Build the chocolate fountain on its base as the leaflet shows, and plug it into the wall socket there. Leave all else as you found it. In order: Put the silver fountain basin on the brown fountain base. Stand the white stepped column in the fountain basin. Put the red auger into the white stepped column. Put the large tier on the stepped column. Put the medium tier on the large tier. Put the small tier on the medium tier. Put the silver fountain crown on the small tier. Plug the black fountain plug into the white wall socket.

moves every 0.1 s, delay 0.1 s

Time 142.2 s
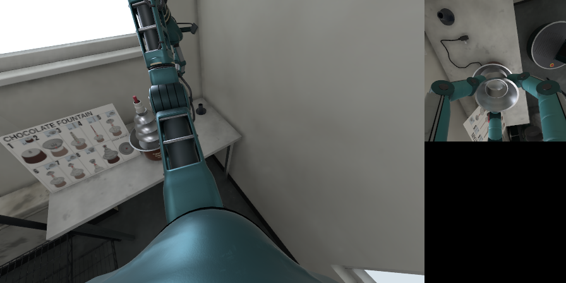C551 R459563387501600502482502402033t500476652i524514652m480512652e470555326 E500551

R447507487499492500500
R447507486499492501500
R448508486499491501500
R451509486499492501500
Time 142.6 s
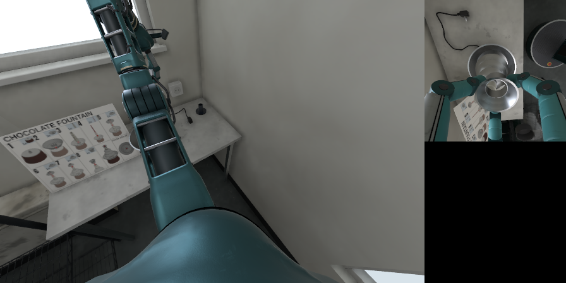C551 R437567382501600501494501400033t500476652i523514652m480512652e457554321 E500551

R460510488500493500500
R469510491500495500500
R482508494500497501500
R492505498
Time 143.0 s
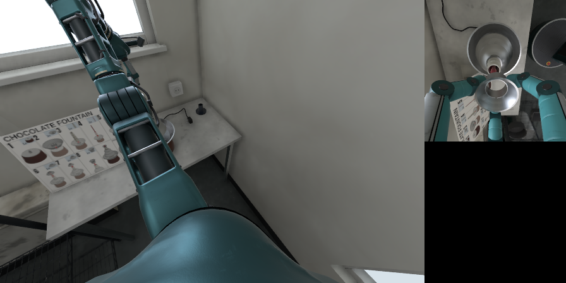C551 R419571377501600500504500400033t500476652i523514652m480512652e449553316 E500551

hold
R500501500
hold
hold
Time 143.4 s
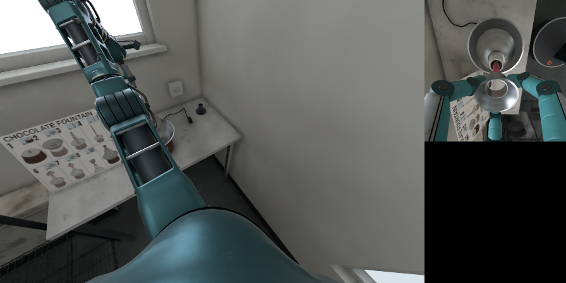C551 R416572376500600500505500400033t500476652i523514652m480512652e448554315 E500551

R501500500
R502500501
R504501502
R505503502499500500500
R505509502
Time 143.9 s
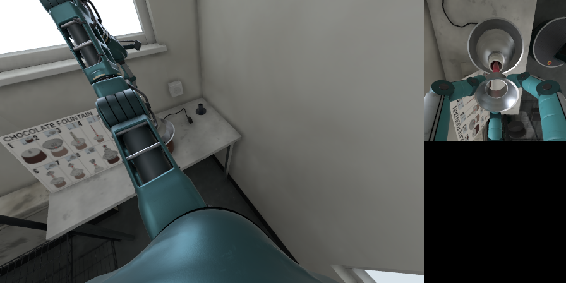C551 R417573377500600500505500400033t500476652i523514652m480512652e448554315 E500551

R504513502
R502518502
R501521501
R501520500
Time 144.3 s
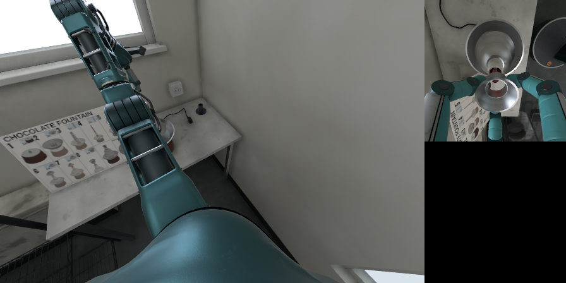C551 R419578377500600499505499400033t500476652i523514652m480512652e449560317 E500551

R500517500
R500512500
R500507500
R500504500
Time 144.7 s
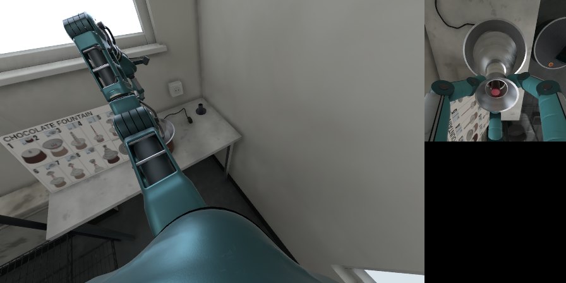C551 R419585377500600499505499400033t500476652i523514652m480512652e449567317 E500551

R500502500
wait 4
R501500500
hold
hold
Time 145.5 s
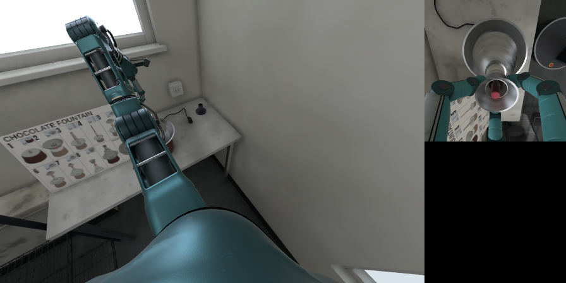C551 R419587378500600499505499400033t500476652i523514652m480512652e449569317 E500551

hold
R500501500
R500503500
R500505500
R500507500
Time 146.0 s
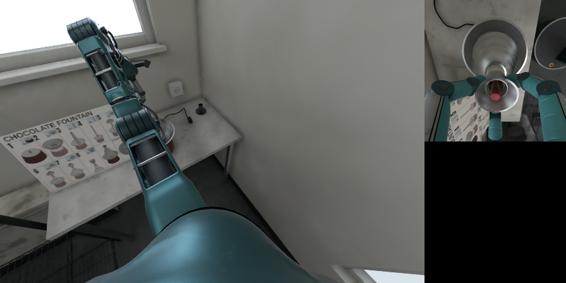C551 R419587378500600499505499400033t500476652i523514652m480512652e449569317 E500551

R500507500
R500505500t500508497i488492495m512493495
Rt500503499i496497498m504498498
Rt500499500i501500500m499500500
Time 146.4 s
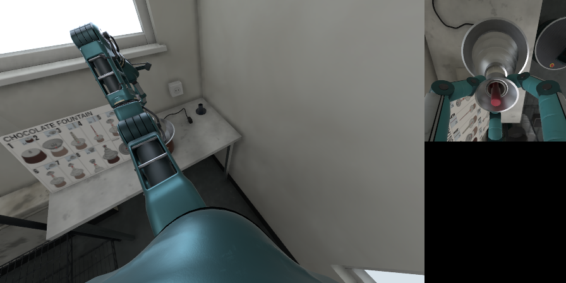C551 R419590378500600499505499400033t500476652i523514652m480512652e449572317 E500551

Rt500499500m499501500
Rt500498500i501501500m499501500
R501501500t500498500i502501500m498501500
Rt500494500i505503500m494504500
Rt500489500i510506500m489506500
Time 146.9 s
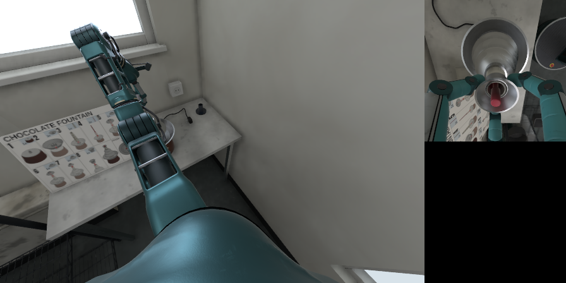C551 R419590378500600499505499400038t500473652i526515652m477513652e449572317 E500551

Rt500484500i514508500m486508500
Ri510506500
Ri504502500
hold
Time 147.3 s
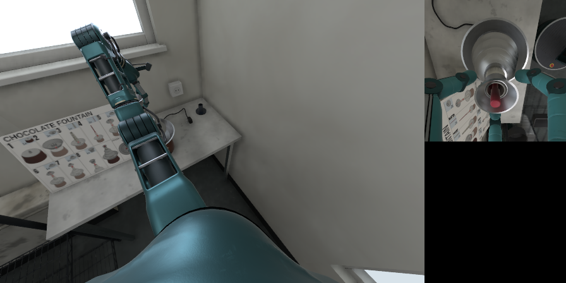C551 R419590378500600499505499400067t500458652i538522652m464521653e449572317 E500551

hold
hold
R500494500
R500488500
R500478499
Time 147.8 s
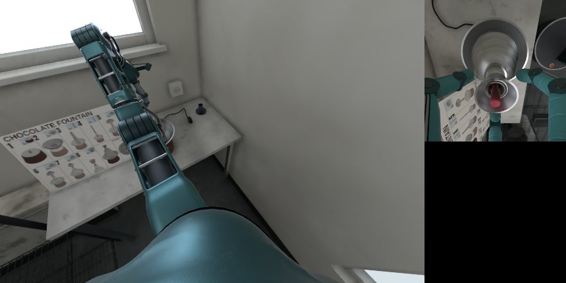C551 R419589378500600499505499400071t500456652i538522652m462522653e449571317 E500551

R501470499t500502500i498499500m502499500
R502467499503499501500t500504500i496498500m504497500
R505469499505499503500t500504500
R507476497507499505500t500504500i496498500m504497500
